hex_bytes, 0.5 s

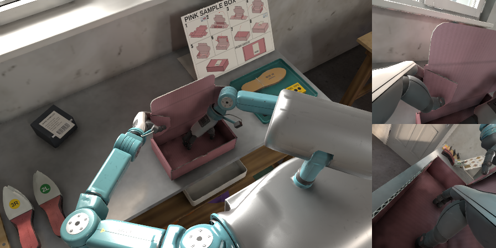R 52 1135 696, -2 100 0, -91 -2 -42, 86, tips 15 -3 124, 21 97 126, 4 97 126. L -92 1000 689, 65 66 37, 50 0 -87, 17, tips 16 -28 124, 21 -60 125, 4 -60 125. Base. Camera 1931, 0 82 57, 100 0 0

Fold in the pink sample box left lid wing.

8008008008008008004348008008008008008008007F37F976185C7498008008007C47FA8B27F48017978007FF794809800800800
